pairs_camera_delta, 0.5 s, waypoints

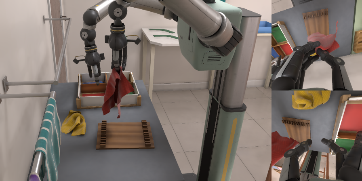R -194 -48 1448, 15 95 27, -21 -23 95, 26, tips 0 -22 145, 23 103 129, 0 21 147, -23 103 129. L -75 -102 1233, -2 90 43, -17 43 -89, 0, tips 0 9 144, 23 1 145, 0 -9 147, -23 2 145. Base. Camera 800, 3 -90 -44

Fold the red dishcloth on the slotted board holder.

R: position x=+0 y=+0 z=+0 grip=+1 thumb thumb_x=+0 thumb_y=+0 thumb_z=+0 index index_x=+0 index_y=+0 index_z=+0 middle middle_x=+0 middle_y=+1 middle_z=+1 ring ring_x=+0 ring_y=+0 ring_z=+0 | L: position x=+0 y=+0 z=+0 grip=-1 thumb thumb_x=+0 thumb_y=-5 thumb_z=-2 index index_x=+0 index_y=+1 index_z=-1 middle middle_x=+0 middle_y=+6 middle_z=-2 ring ring_x=+0 ring_y=+0 ring_z=+0 | base forward=+0 left=+0 turn_left=+0.0
